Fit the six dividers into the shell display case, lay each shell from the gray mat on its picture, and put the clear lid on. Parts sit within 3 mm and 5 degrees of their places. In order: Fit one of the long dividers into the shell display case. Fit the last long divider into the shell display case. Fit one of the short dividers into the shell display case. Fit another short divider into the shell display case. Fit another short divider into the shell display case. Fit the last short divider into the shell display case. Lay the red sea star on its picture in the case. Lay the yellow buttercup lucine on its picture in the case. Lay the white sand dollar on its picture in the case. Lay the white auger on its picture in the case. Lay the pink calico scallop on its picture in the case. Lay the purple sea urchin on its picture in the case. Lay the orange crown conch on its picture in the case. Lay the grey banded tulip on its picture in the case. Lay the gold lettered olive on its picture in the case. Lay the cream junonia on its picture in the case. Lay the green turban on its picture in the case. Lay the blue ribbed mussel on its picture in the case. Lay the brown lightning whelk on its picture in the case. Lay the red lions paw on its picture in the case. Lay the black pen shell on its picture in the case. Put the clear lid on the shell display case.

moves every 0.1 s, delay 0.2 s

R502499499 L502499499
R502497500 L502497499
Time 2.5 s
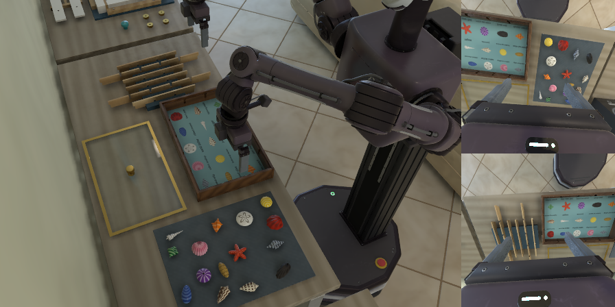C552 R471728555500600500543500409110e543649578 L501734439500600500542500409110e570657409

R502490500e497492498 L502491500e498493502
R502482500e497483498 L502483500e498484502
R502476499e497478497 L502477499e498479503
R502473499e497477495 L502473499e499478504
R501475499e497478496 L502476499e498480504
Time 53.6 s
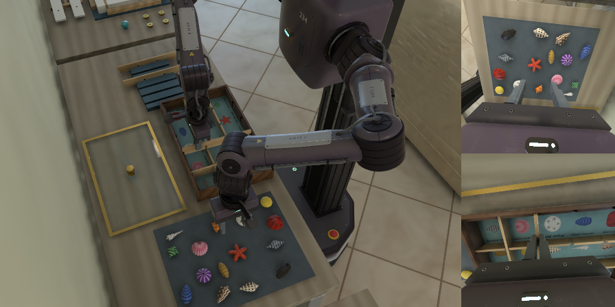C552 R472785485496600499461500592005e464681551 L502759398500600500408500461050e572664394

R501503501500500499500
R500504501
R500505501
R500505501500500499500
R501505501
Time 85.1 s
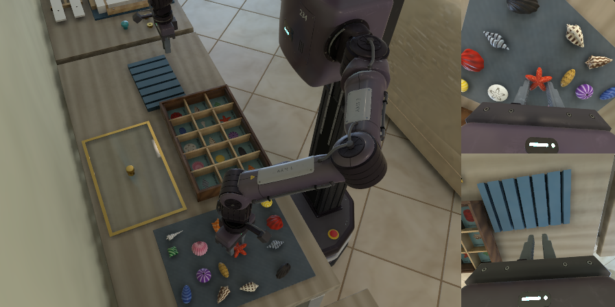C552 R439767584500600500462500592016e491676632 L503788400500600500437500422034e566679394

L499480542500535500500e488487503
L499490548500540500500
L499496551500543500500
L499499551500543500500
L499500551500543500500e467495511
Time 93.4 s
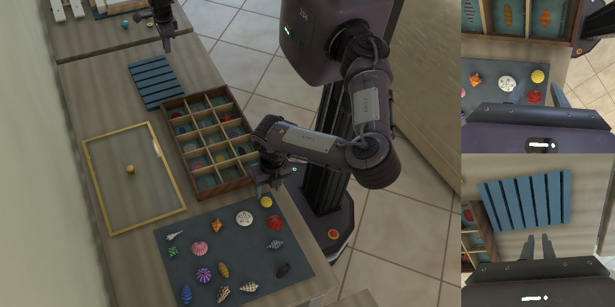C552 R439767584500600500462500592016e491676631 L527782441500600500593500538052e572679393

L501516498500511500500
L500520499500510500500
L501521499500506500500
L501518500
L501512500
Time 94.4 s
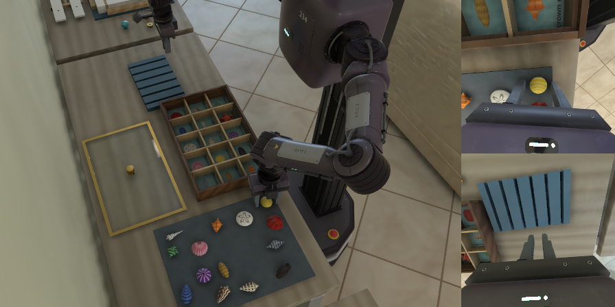C552 R439767584500600500462500592016e491677632 L527796440500600500598500522052e568685394

hold
hold
hold
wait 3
L501492499
L501482500
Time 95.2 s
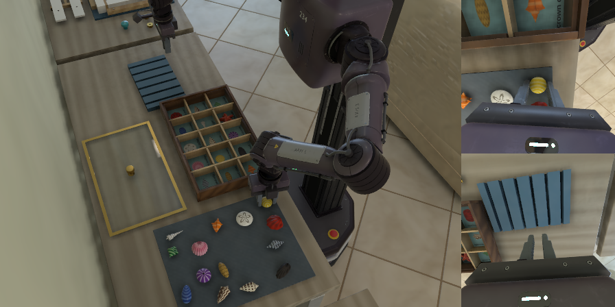C552 R439767584500600500462500592016e491677632 L527796440500600500598500522035e568685394

L500471502
L497464506
L487465517500498500500
L476470530500496500500
L468480541500495500500
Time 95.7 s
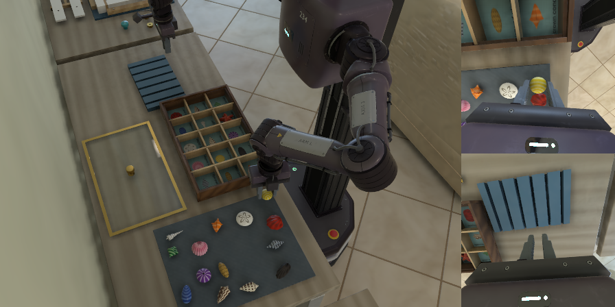C552 R439767584500600500462500592016e491677632 L526784441500600500597500522035e571681393

L463489547500495500500
L462495550500495500500
L463499549500494500500e439497541
L466505545500495500500e448495542
L470510539501496501500e461502538
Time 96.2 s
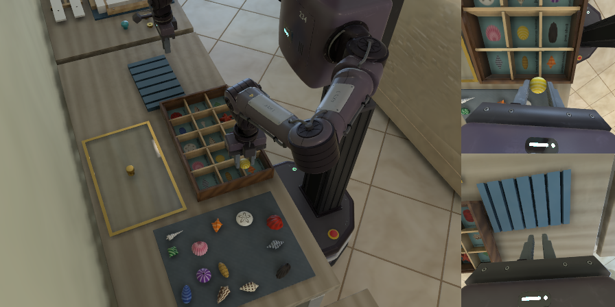C552 R438768584500600500462500592016e491677632 L507774463500600500595500531035e540679404

L479517528501497501500
L487521516500498501500
L495518506
L500511501
L501504500
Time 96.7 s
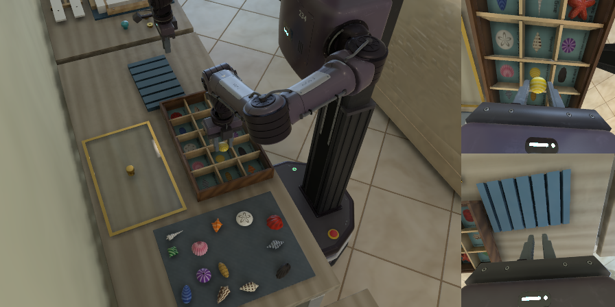C552 R439768584500600500462500592016e491677632 L492781482500600499592500538035e520681421

hold
hold
hold
L501500499
hold
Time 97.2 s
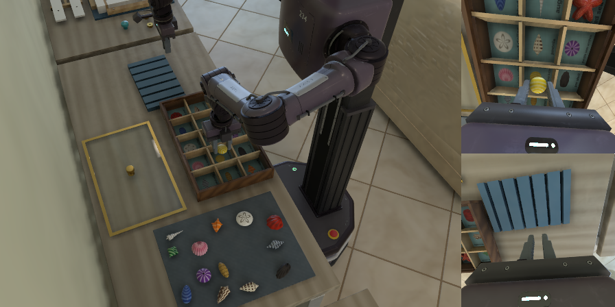C552 R439767584500600500462500592016e491677632 L492784482500600500592501538035e520683422

hold
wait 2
L502504500
L502509499
L501513499
L500515500
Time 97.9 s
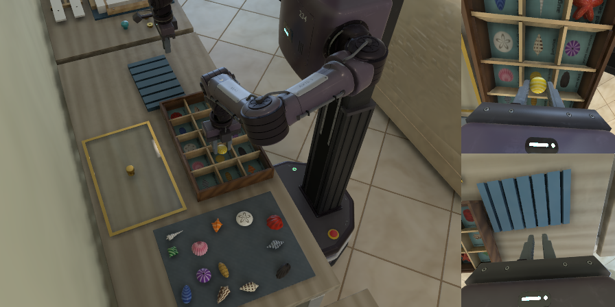C552 R439767584500600500462500592016e491677632 L492785482500600500592501538035e520683422

L501515500
L501513499
L502509500501500500500
L502504500501500500504
L501501499
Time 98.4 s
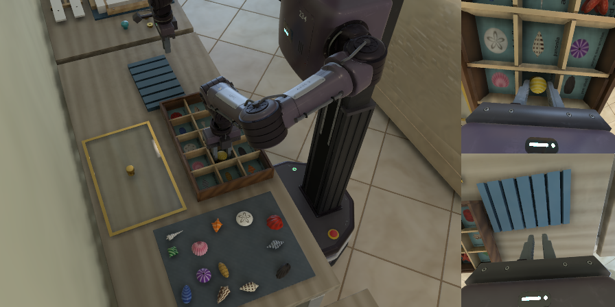C552 R439767584500600500462500592016e491677632 L491793482500600500592500538035e519688424

hold
hold
hold
hold
hold
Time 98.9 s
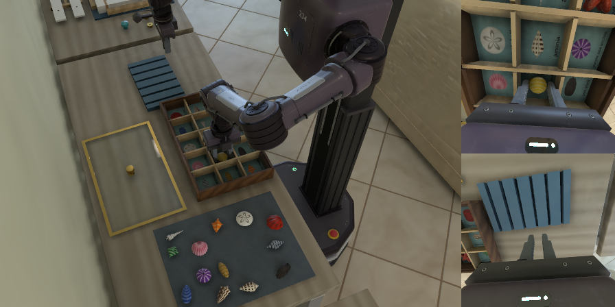C552 R439767584500600500462500592016e491677632 L492795482500600500592500538039e519689424

L501492499
L501483499
L502473498500499500500
L504466495
L507466482500497500500
L512472466500493500527
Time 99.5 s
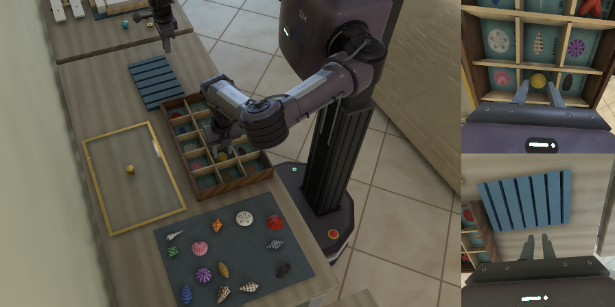C552 R439767584500600500462500592016e491677632 L492788482500600500592500539039e520685422

L516481453500491500500
L518490445500490500500
L519496442500489500500e547494467
L520499442500488499500e548493472
L520500443500488499500
